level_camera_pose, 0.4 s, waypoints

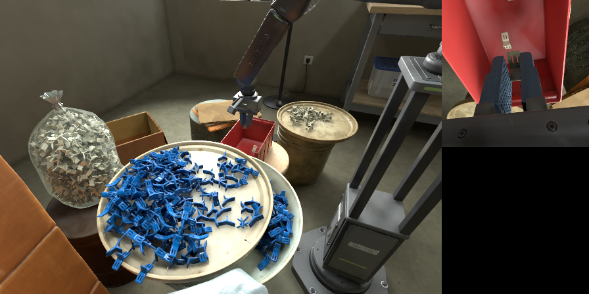R 90 465 764, 0 100 0, -90 0 44, 13. Camera 1086, -1 61 79, 100 2 0
R522616441500600500410500544013

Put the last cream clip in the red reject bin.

R523637441500600500410500544010
